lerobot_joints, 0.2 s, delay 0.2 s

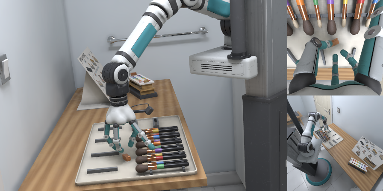R joints -87 59 70 0 51 6, 99 665 57, 0 0 -100, 15 99 0, 34, tips 0 -25 146, 113 -37 129, 14 20 147, -14 20 146, -110 -36 132. Torso joints 722. Base. Camera -885 1477 571, 70 -66 -26, -70 -71 -10
{"j1.pos": -86.7, "j2.pos": 59.3, "j3.pos": 69.7, "j4.pos": -0.3, "j5.pos": 50.7, "j6.pos": 5.6, "grip.pos": 21, "thumb_x.pos": 0.0, "thumb_y.pos": -25.3, "thumb_z.pos": 146.3, "index_x.pos": 112.6, "index_y.pos": -36.7, "index_z.pos": 129.4, "middle_x.pos": 14.2, "middle_y.pos": 20.2, "middle_z.pos": 146.5, "ring_x.pos": -14.2, "ring_y.pos": 20.0, "ring_z.pos": 146.4, "little_x.pos": -109.8, "little_y.pos": -35.9, "little_z.pos": 131.9, "t1.pos": 722.0, "forward.pos": 0.0, "left.pos": 0.0, "turn_left.pos": 0.0}

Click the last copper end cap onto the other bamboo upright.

{"j1.pos": -86.5, "j2.pos": 60.6, "j3.pos": 69.4, "j4.pos": 0.3, "j5.pos": 49.7, "j6.pos": 4.5, "grip.pos": 21, "thumb_x.pos": 0.0, "thumb_y.pos": -25.4, "thumb_z.pos": 146.3, "index_x.pos": 112.6, "index_y.pos": -36.4, "index_z.pos": 129.5, "middle_x.pos": 14.0, "middle_y.pos": 19.9, "middle_z.pos": 145.7, "ring_x.pos": -13.7, "ring_y.pos": 20.5, "ring_z.pos": 145.7, "little_x.pos": -113.6, "little_y.pos": -37.0, "little_z.pos": 128.1, "t1.pos": 721.9, "forward.pos": 0.0, "left.pos": 0.0, "turn_left.pos": 0.0}
